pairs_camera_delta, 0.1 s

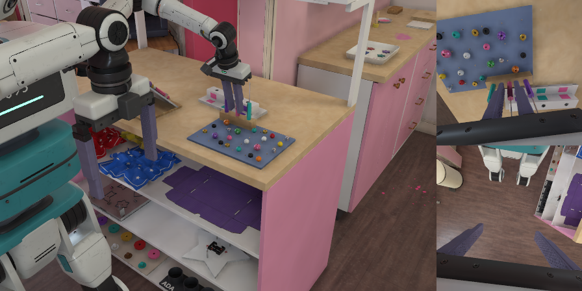R -169 47 749, 1 85 52, 55 -44 71, 128. L 57 -124 1330, 17 72 68, -79 -31 53, 24. Base. Camera 665, -1 -85 -52

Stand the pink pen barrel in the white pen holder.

R: position x=+0 y=+0 z=+0 | L: position x=+5 y=-4 z=+7 rotation rx=+0.3 ry=+0.0 rz=-0.3
